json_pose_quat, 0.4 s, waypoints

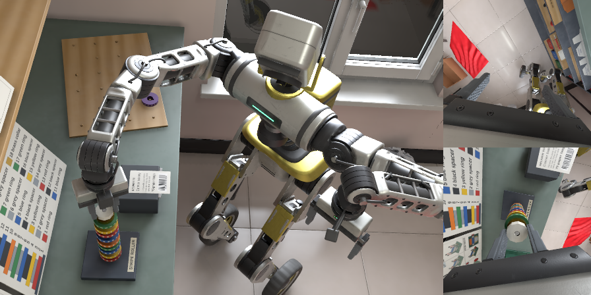R 573 -81 241, 0 1 -100, -93 37 0, 40. L 260 338 285, 0 0 -100, 0 -100 0, 110. Base. Camera 917 488 1323, -50 -37 -78, -69 72 9
{"right": {"position": [0.573, -0.081, 0.241], "rotation": [0.001, -0.561, 0.828, 0.003], "gripper": 0.040}, "left": {"position": [0.260, 0.338, 0.285], "rotation": [0.000, -1.000, -0.001, 0.000], "gripper": 0.110}, "base": [0.000, 0.000, 0.000]}

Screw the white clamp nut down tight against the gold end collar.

{"right": {"position": [0.573, -0.082, 0.241], "rotation": [0.001, -0.562, 0.827, 0.002], "gripper": 0.055}}
